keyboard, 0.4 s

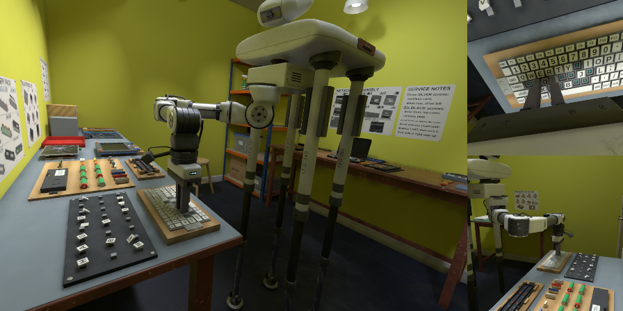R -115 256 520, 0 100 0, -58 0 81, 17. Base. Camera 284, 2 21 98, 100 -8 0

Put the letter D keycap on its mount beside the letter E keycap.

> a3 r5 w5 i1 j1 z6
